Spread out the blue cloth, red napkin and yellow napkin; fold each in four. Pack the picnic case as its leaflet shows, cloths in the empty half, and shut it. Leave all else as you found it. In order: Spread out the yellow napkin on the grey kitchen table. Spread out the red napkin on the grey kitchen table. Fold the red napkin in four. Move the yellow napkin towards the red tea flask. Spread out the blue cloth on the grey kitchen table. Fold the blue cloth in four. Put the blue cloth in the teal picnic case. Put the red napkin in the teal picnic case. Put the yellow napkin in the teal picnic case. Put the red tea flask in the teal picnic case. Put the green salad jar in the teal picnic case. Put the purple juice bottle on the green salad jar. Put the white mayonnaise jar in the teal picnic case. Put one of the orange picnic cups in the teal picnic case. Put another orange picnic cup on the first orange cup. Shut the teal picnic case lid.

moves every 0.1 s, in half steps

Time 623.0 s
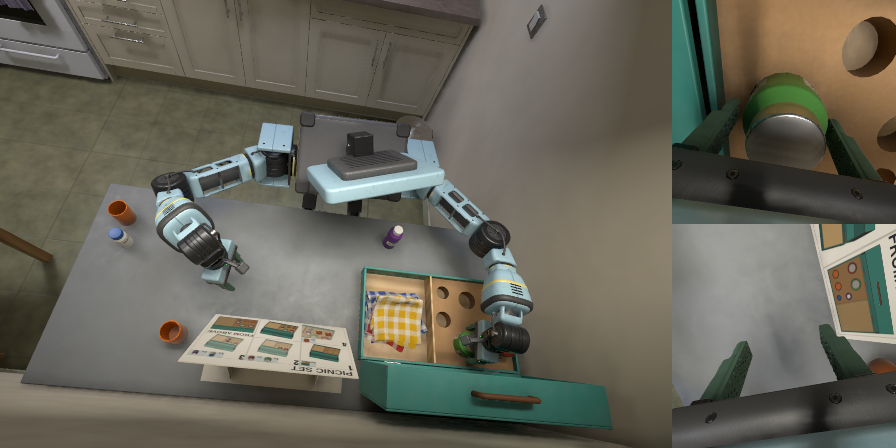C564 R458735316524597497485500401072e407721372 L641762275500600500520500598088e650722350

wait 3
L500494500
L500486500
L500472500
L500458500
L498444500
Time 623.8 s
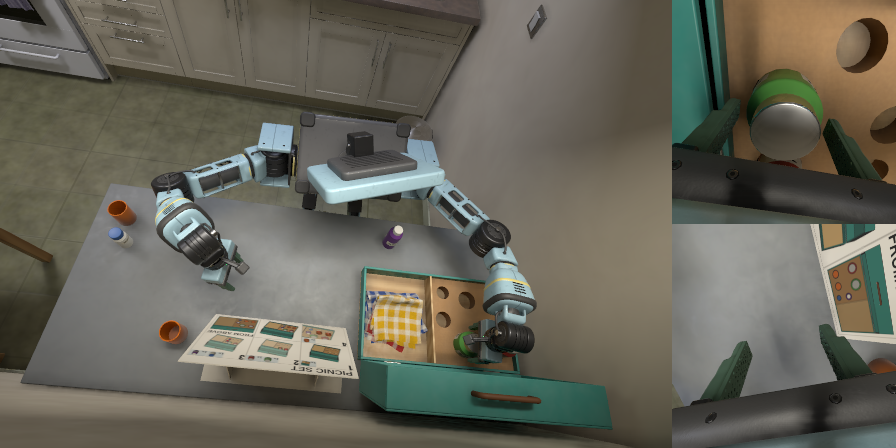C564 R458735316524597497485500401072e407722372 L641756275500600500520500598088e649719350

L496438503
L487444509
L475454517500498500500
L460470528500496500500
L450480538500496500497
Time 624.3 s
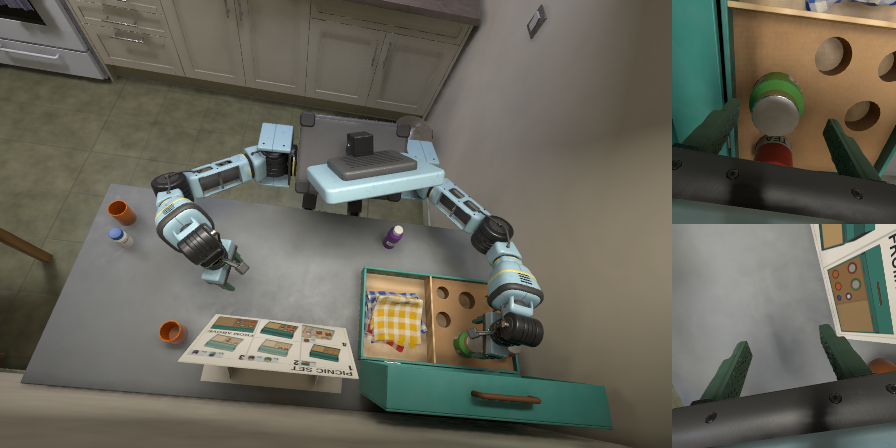C564 R458735316524597497485500401072e407721372 L636743279500600500519500598088e648713351

L445486541500496500500
L445484541500494500500
L443486541500494500500
L443486541500496502500e510490512
L445490543500496502500
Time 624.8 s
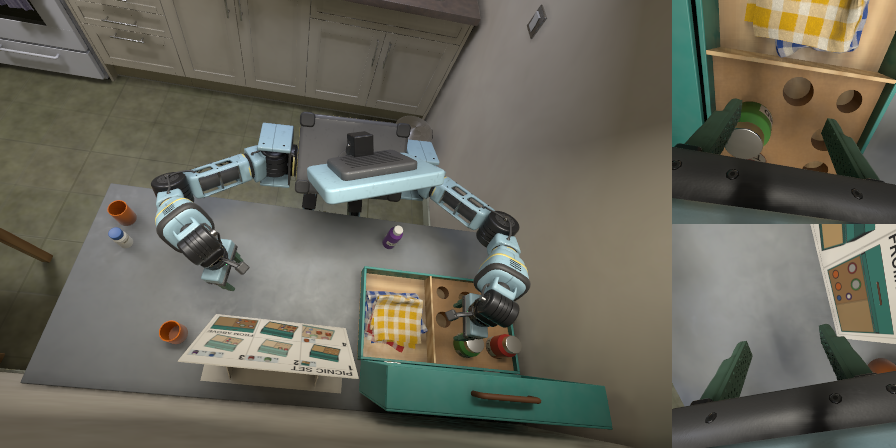C564 R458735316524597497485500401072e407722372 L621739290500600499514501599085e653712355

L448492547502496502496
L448494547502496500500
L448496547500496500500
L448496549500496502500
L448496549500496502500
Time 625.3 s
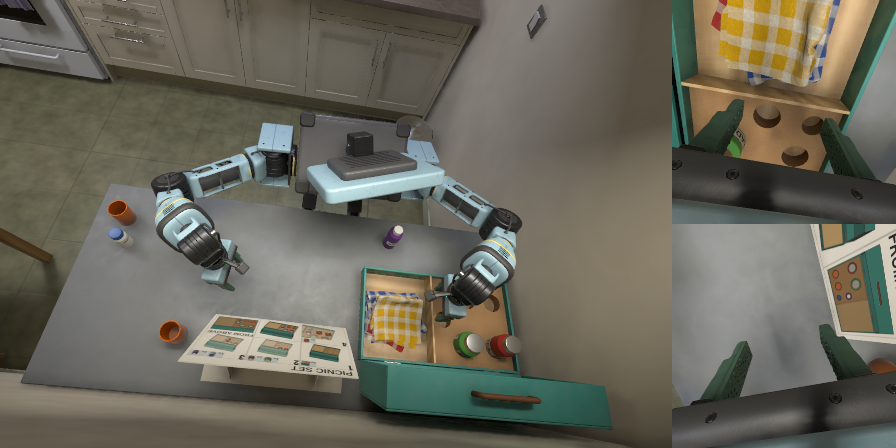C564 R458735316524597497485500401072e407722372 L607737303500600499510501599081e655711357

L448496547500496500500
L450496546502496500497
L455496541
L464498533500498502500e494488499
L475498521500498502500
